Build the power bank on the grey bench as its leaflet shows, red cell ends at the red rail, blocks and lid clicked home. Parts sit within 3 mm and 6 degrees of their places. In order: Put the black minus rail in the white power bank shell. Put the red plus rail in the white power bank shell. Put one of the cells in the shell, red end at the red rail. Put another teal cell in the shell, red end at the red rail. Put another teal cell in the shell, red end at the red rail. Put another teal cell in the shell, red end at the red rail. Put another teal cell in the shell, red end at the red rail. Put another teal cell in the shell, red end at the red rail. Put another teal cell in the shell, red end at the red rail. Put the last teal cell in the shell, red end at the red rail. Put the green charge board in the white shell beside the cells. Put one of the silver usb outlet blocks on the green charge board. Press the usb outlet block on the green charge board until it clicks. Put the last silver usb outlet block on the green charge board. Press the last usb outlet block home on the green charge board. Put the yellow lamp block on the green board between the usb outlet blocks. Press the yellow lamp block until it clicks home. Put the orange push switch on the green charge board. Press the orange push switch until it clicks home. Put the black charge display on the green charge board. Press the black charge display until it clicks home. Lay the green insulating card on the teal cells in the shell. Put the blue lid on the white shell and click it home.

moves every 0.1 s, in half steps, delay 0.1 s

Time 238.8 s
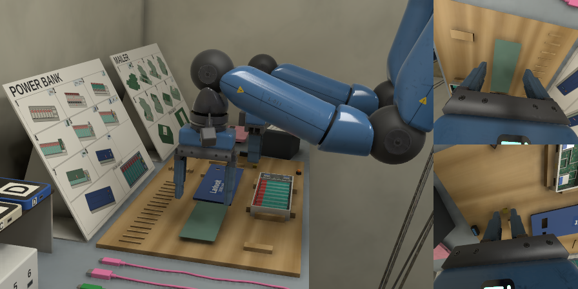C516 R532602572500600501475501403023e610554561 L501591474500600500402500518079e577551458

R500510500
R500504500
hold
hold
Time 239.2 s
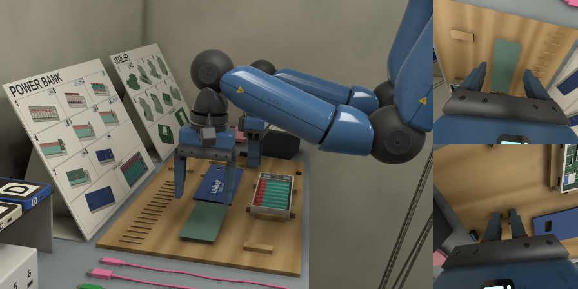C516 R532605572501600500474500403023e610554561 L501591474500600500402500518079e577551458

R500500500502500501486
hold
hold
hold
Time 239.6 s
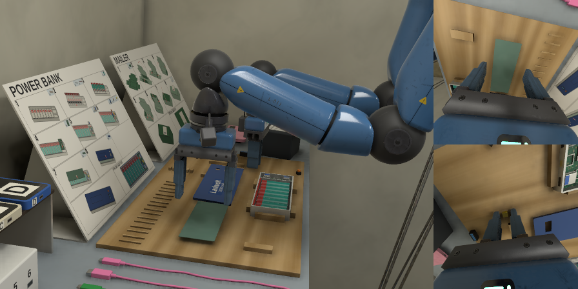C516 R532605572500600501474501403023e611554561 L501591474500600500402500518079e577551458

hold
hold
R500494500
R500486500500500500497
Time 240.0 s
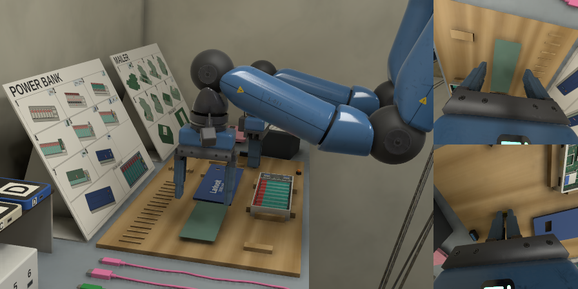C516 R532605572500600501474501403010e611554561 L501591474500600500402500518079e577551458

R502472497
R503458492
R509458477500498500500
R520472450498494499500
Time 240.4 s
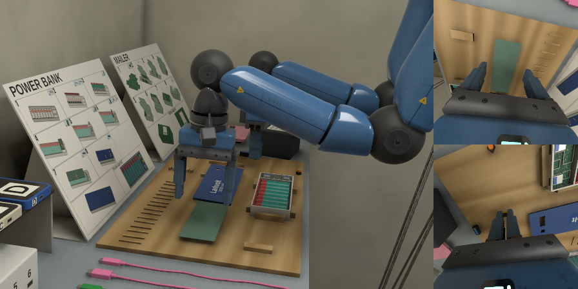C516 R532598571500600501474501403010e610554561 L501591474500600500402500518079e577551458

R529486424498492499500
R535494406500492500500
R535502406500492500500
R530508420500494500500
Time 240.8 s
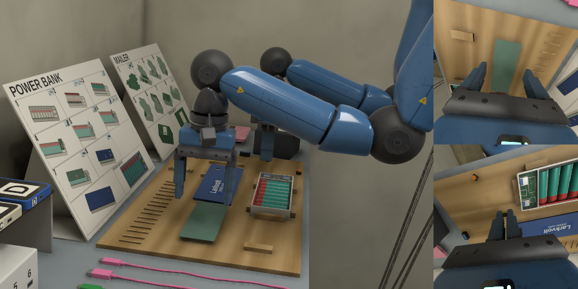C516 R539595554500600501480501402010e616555558 L501591474500600500402500518079e577551458

R521510445497496500500
R509510474
R502508491
hold
